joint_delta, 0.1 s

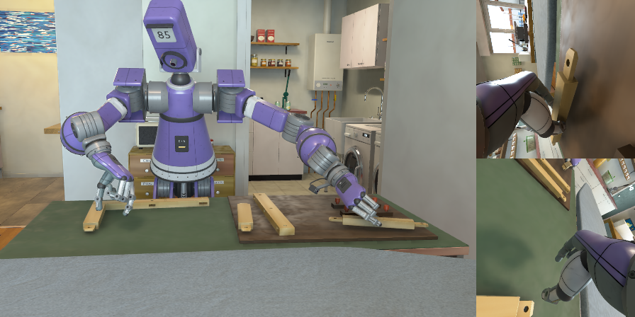R joints 89 24 -42 63 65 -75 -56, 671 -145 926, 24 -17 -96, 31 95 -10, 38, tips 15 10 124, 15 84 125, 7 43 74, -10 40 66. L joints 89 48 -69 53 23 -36 1, 695 531 893, 21 75 -63, -96 27 0, 12, tips 15 -26 124, 15 -64 125, 7 -43 70, -10 -41 62. Torso joints 421. Base. Camera 1775 82 1243, -98 8 -17, 8 100 1

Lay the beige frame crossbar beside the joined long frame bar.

R500500500500500500500501t500499500i500500500m500500500r500500500 L516525506560518456483488t501484496i502514496m500500497r500499497 B500500500
